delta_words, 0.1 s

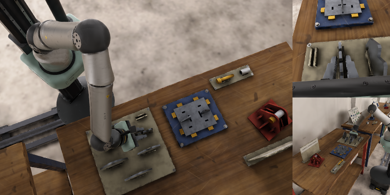R -13 1013 209, 63 73 26, 38 0 -92, 20. Camera 1045, 0 94 34, 100 0 0

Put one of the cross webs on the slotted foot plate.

R tipaway 0 close 20
